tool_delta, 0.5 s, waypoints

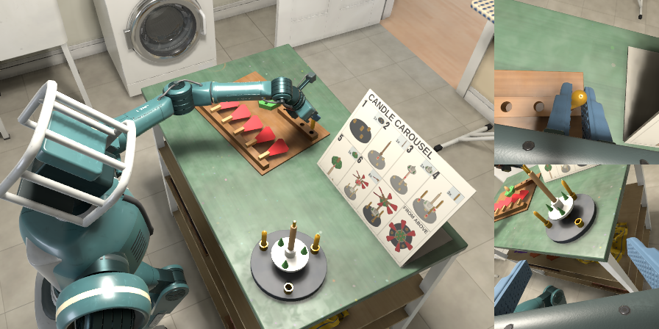R 13 965 296, 37 50 78, 76 31 -56, 110. L 218 1072 1087, 57 77 28, 44 0 -90, 13. Base. Camera 1180, 0 77 64, 100 0 0

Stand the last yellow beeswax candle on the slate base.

R500500500 L518533458498500503487
